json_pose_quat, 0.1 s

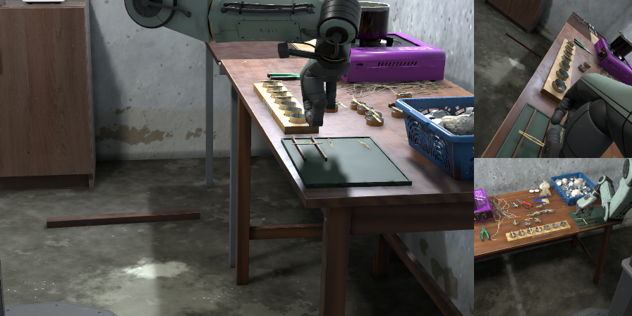R 585 -129 49, 0 1 -100, 15 99 1, 0, tips 22 43 129, 24 71 131, 8 52 90, -13 48 79. Camera 128 -1586 480, 19 93 -31, 98 -20 1
{"arm": {"position": [0.585, -0.129, 0.049], "rotation": [0.001, -0.074, -0.997, -0.005], "gripper": 0.000, "thumb": [0.022, 0.043, 0.129], "index": [0.024, 0.071, 0.131], "middle": [0.008, 0.052, 0.090], "ring": [-0.013, 0.048, 0.079]}}

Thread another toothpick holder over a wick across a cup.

{"arm": {"position": [0.584, -0.139, 0.035], "rotation": [0.001, -0.074, -0.997, -0.001], "middle": [0.008, 0.052, 0.089]}}
